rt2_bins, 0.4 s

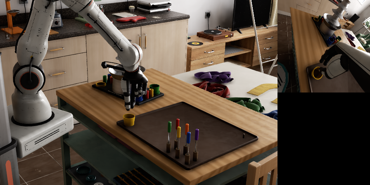R 457 -198 961, -12 -4 -99, 91 41 -13, 17, tips 21 48 176, 34 86 178, 9 85 177, -14 57 93, -30 56 84. Base. Camera -938 -1165 1703, 78 51 -37, 55 -84 0

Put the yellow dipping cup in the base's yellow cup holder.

0 127 125 125 128 128 128 224 128 128 128 128 128 128 128 128 128 128 128 128 128 128 128 128 128 128
